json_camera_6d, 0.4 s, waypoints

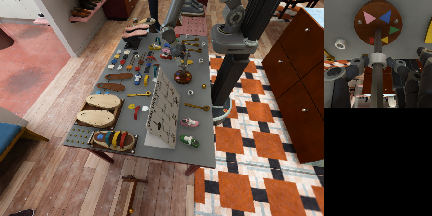R 174 -349 1067, 51 56 66, 24 -82 51, 36, tips 0 -32 176, 30 94 176, 0 28 178, -30 94 177. Base. Camera 858, -1 -55 -84
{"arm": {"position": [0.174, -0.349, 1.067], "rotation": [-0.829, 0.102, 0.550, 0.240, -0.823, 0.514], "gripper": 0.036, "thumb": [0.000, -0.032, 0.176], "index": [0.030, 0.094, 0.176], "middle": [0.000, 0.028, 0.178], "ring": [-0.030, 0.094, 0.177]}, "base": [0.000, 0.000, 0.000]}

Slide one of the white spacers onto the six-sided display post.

{"arm": {"position": [0.175, -0.306, 1.133], "rotation": [-0.834, 0.097, 0.543, 0.241, -0.821, 0.517], "gripper": 0.021, "thumb": [0.000, -0.018, 0.172], "index": [0.030, 0.094, 0.176], "middle": [0.000, 0.006, 0.171], "ring": [-0.030, 0.094, 0.176]}, "base": [-0.001, 0.000, -0.001]}
